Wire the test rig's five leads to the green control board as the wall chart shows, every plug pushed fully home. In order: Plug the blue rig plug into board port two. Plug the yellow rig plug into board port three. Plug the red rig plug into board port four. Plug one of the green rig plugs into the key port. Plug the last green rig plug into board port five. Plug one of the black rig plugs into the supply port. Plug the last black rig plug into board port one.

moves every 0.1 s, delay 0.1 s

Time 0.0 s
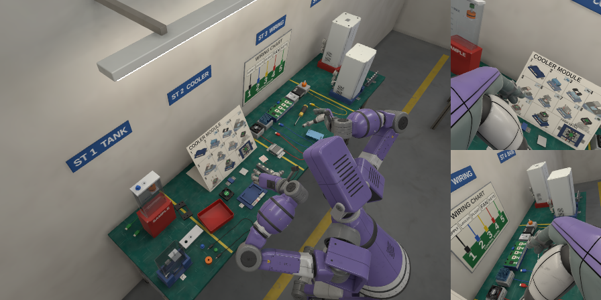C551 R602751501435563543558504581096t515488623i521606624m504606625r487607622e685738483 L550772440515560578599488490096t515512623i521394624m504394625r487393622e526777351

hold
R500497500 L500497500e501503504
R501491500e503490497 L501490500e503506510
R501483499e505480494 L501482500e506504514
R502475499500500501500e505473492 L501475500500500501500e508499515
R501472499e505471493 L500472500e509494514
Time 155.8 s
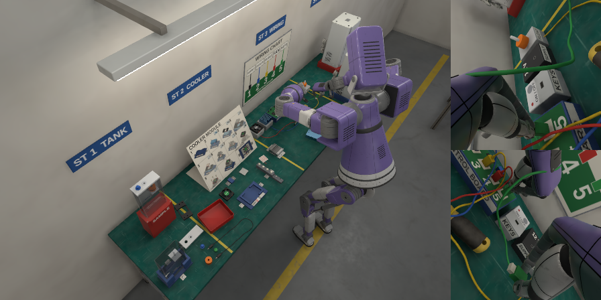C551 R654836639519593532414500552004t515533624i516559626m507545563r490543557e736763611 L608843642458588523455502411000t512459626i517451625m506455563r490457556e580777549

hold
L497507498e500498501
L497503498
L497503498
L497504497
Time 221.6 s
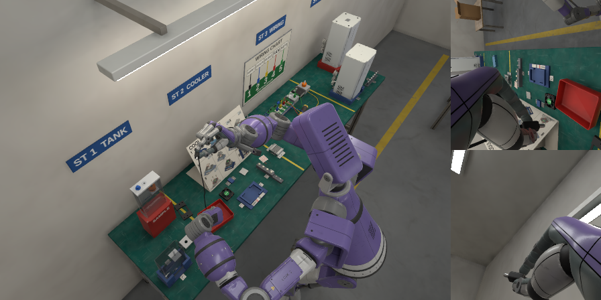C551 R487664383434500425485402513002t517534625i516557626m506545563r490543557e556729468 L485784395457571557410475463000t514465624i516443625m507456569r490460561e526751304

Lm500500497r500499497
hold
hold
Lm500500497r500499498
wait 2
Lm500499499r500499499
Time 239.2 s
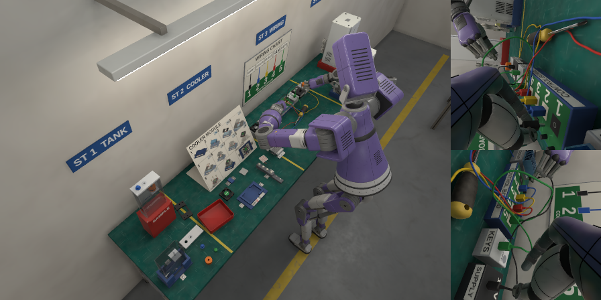C551 R639833658463568563412496452010t515529625i515565626m507543574r490540566e729778594 L582842613466570563414505449000t515464624i516443625m507455563r490457555e555788504

L499510501
hold
hold
hold
L500500499499500499500
hold
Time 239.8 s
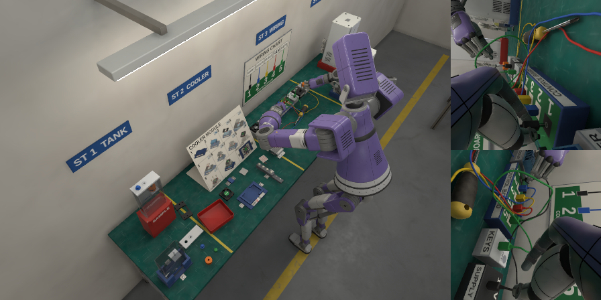C551 R639833658463568563412496452010t515529625i515565626m507543574r490540566e729778594 L582845613466569564414506449000t515464624i516443625m507455563r490457555e556789504

L499501500499500499500
L499503499500499499500
L499503499500499498500
L499504499501498498500
L498504500502497498500
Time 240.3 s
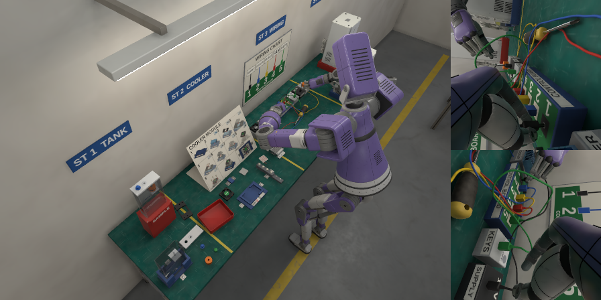C551 R639833658463568563412496452010t515529625i515565626m507543574r490540566e729778594 L582846613467570563415508447000t515464624i516442625m507455563r490457555e555789504

L499505499502497497500
hold
L499503499
hold
hold
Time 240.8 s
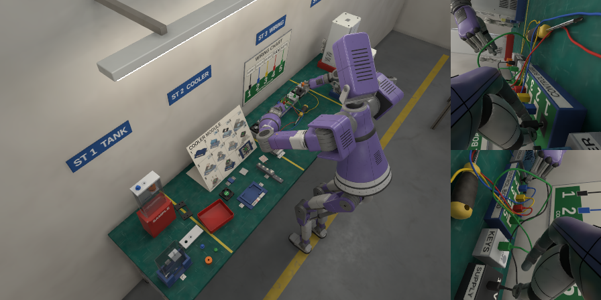C551 R639833658463568563412496452010t515529625i515565626m507543574r490540566e729778594 L582846612468570564417512445000t515464624i516442625m507455563r490457555e556791502

L500505499500499499500t503478491i504523490
L500507498501498498500t503477490i504525489
L500508498501497497500t504476490i505525488
L499509498501497497500t504477490
Li504526488
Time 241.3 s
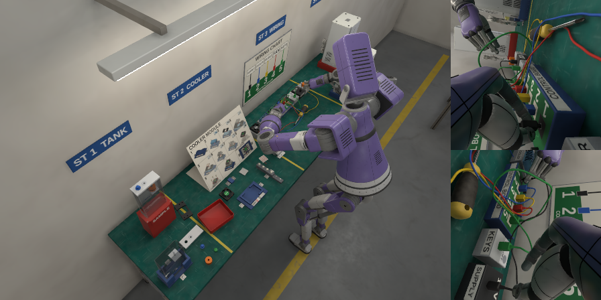C551 R639833658463568563412496452010t515529625i515565626m507543574r490540566e729778594 L582847612468570565419516443000t512462623i516442625m507455563r490457555e558795501

L499507498
L499507499
hold
hold
hold
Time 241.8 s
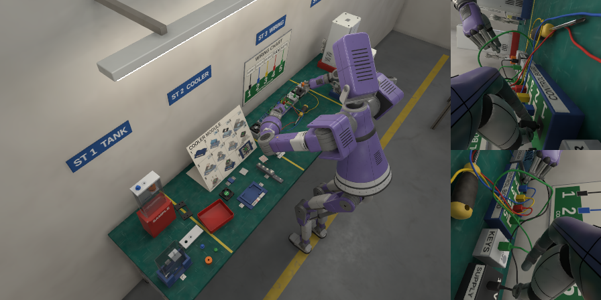C551 R639833658463568563412496452010t515529625i515565626m507543574r490540566e729778594 L582848612469569565420517443000t511461622i516442625m507455563r490457555e558796500

hold
L498504498499501501500
L498503498499502501500
L497503498500502500500
L497503498502501499500
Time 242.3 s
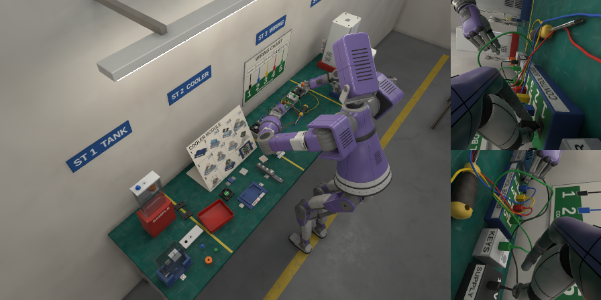C551 R639833658463568563412496452010t515529625i515565626m507543574r490540566e729778594 L582847612470569566418517445000t511462623i516441625m507455563r490457555e557794501

L498504498503499498500
L498505498502498497500
L498506498501498498500
L498507498501498498500
L498509498501497498500
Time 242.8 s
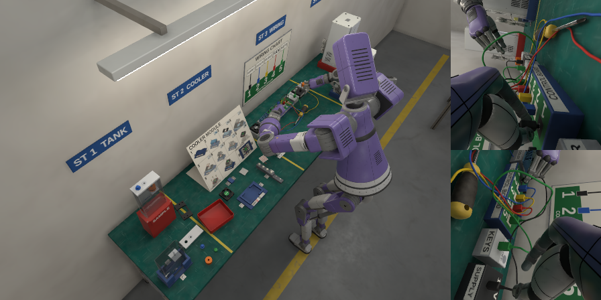C551 R639833658463568563412496452010t515529625i515565626m507543574r490540566e729778594 L582848612471567569420523444000t511462623i516441625m507455563r490457555e558796498

L498511497501497497500
L498512497501497497500
L498512497501497498500
L498512498500497498500
L499512498
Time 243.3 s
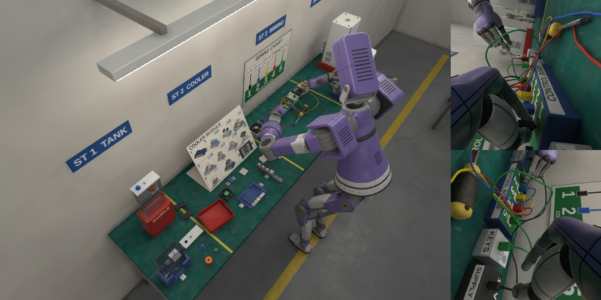C551 R639833658463568563412496452010t515529625i515565626m507543574r490540566e729778594 L582849612471565570424530442000t508460621i516441626m507455563r490457555e561801496

hold
L498510499498500501500
L498508498498501502500
L498507498497501502500
hold
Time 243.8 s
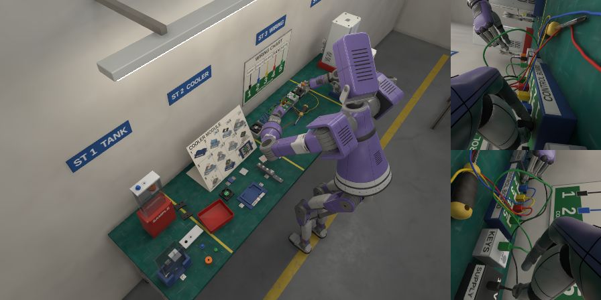C551 R639833658463568563412496452010t515529625i515565626m507543574r490540566e729778594 L582850612471566570424528442000t508460621i516441626m507455563r490457555e561801496

hold
L498506498
L498505498498501501500t509487496i504520492m499500502r500501502
L499502499497503503500t508500500i501506497m499501507r500503506
L500500500495505505500t507510503i499496500r500501507
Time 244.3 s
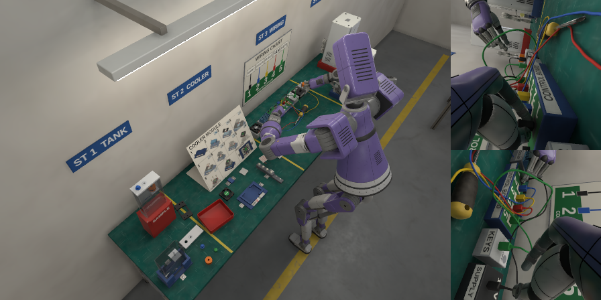C551 R639833658463568563412496452010t515529625i515565626m507543574r490540566e729778594 L582849612471566569422526443000t510460622i518440626m506456565r490458558e560799497

L501500500496504504500t506512503i497495500m500502508r500500507
L501498500t505512503i498495500m500502504r500501506
Lt504510502m500501503
Lt504509501i499500499m500499502
Lt505507501i500501500
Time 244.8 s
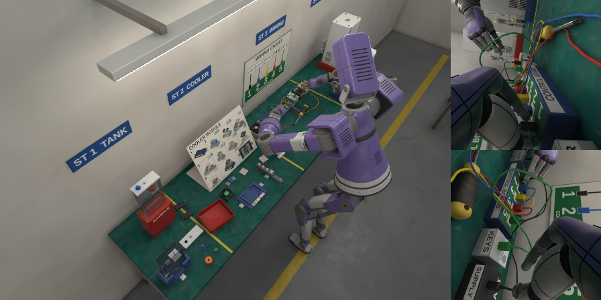C551 R639833658463568563412496452010t515529625i515565626m507543574r490540566e729778594 L582849612471567568419521445009t513470624i515435625m506458573r490460566e558795499

Lt505507501
R500498500 L500501499
R500486500 L502496494
R500471500 L504488488t505505501
R500457500 L507477483
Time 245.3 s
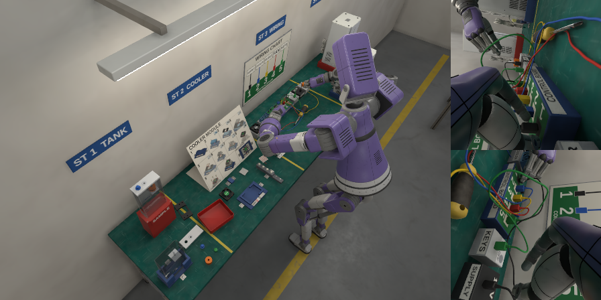C551 R639827658463568563412496453010t515529625i515565626m507543574r490540566e730774594 L583846610471568568419521445015t518476625i515436626m506457574r490460566e557797496

R500451499 L507467480500500500500t499497500
R500455500 L503458477t497495500
R500467500 L498452475
R499483500 L494449474t498497499
R499494500 L492449475
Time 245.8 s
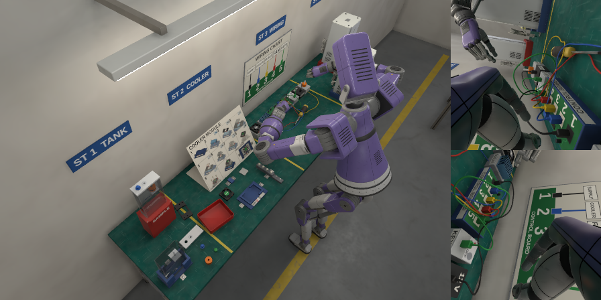C551 R639808658463568563412497453010t515529625i515565626m507543574r490540566e733764595 L584825597471568568419521445011t516472625i515436626m506457574r490460566e550793484

L493457479
L494467484
L497483492
hold
hold
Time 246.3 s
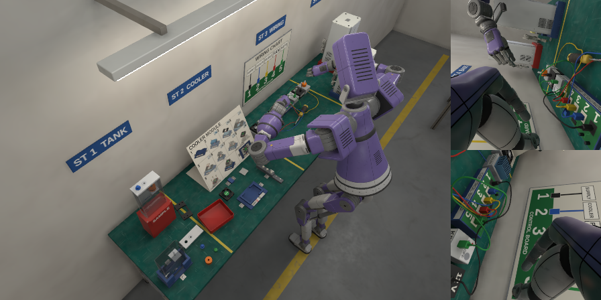C551 R639808658463568563412496452010t515529625i515565626m507543574r490540566e733764595 L581811590471568568419521445010t515471624i515436626m506457574r490460566e545786478

hold
L500500500
hold
hold
hold
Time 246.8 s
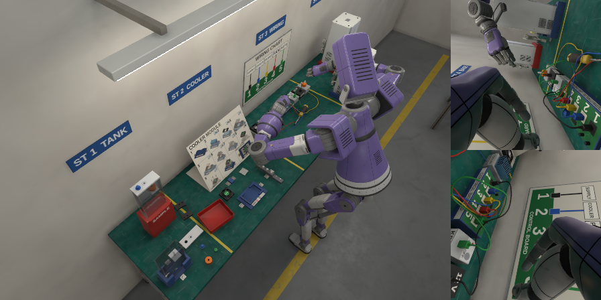C551 R639808658463568563412496452010t515529625i515565626m507543574r490540566e733764595 L581811591471568568419521445010t515471624i515436626m506457574r490460566e545786478

hold
hold
hold
hold
hold
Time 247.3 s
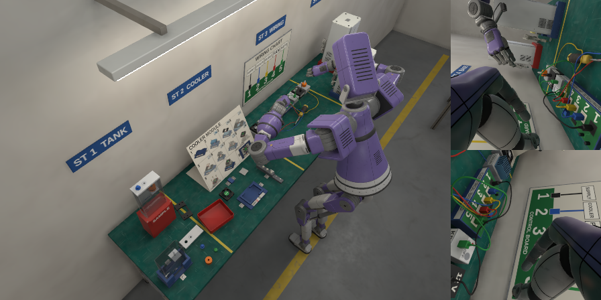C551 R639808658463568563412496452010t515529625i515565626m507543574r490540566e733764595 L581811591471568568419521445010t515471624i515436626m506457574r490460566e545786478

done
